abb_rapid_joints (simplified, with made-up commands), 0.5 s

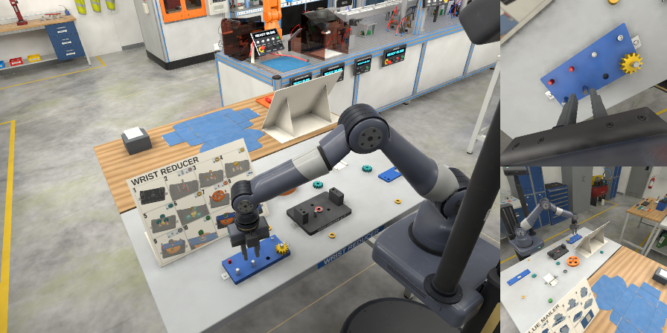R joints -64 55 60 -1 66 79, 312 517 68, 1 -1 -100, -25 -97 0, 26. Torso joints 526. Base. Camera -292 804 834, 74 -38 -56, -51 -86 -8
MoveAbsJ [-64.2,54.5,59.5,-0.6,65.9,79.1], v10, fine, tool0;
g_MoveTo 25.6;
Set_torso [526.2];
Set_base [0.0,0.0,0.0];

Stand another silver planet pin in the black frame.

MoveAbsJ [-64.5,57.1,61.2,-0.6,61.7,79.5], v80, fine, tool0;
